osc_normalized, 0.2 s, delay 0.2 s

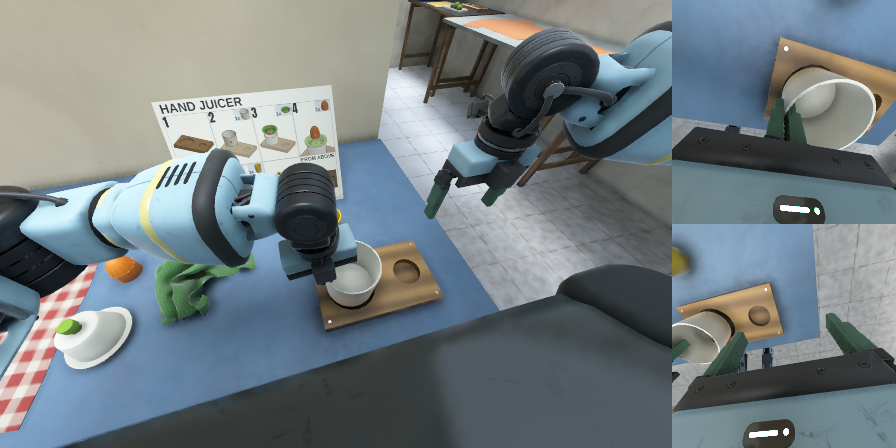R 401 -312 195, 0 0 -100, -1 -100 0, 110. L 371 -47 99, 1 -7 -100, 2 -100 7, 3. Base. Head -15 52. Camera 189 -19 496, 60 -16 -79, -26 -97 0

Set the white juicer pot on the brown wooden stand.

[0.000, 0.000, 0.000, 0.000, 0.000, 0.000, -1.00, -0.003, -0.007, -0.031, 0.000, 0.000, 0.000, 1.00, 0.000, 0.000, 0.000, 0.000, 0.000]
